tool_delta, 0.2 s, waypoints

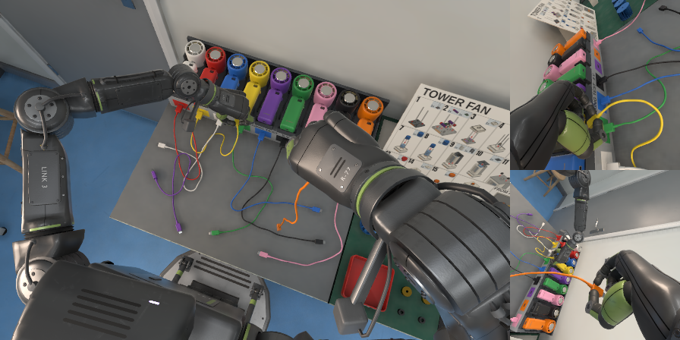R 97 406 153, 28 85 45, -84 -1 54, 1, tips 18 36 107, 18 58 108, 7 45 63, -10 43 56, -22 42 51. L -43 858 425, 9 100 4, -99 9 10, 1, tips 21 -35 106, 18 -57 107, 7 -45 62, -10 -43 56, -22 -42 51. Base. Camera 951, 1 95 32, 100 -1 0

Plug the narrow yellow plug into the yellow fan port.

R500500500500500500499t502511494i502489493m500499500r500500500l501499501 L495499500499500498499t500490495i502511493m500500500r500501500l501501501 B500500500
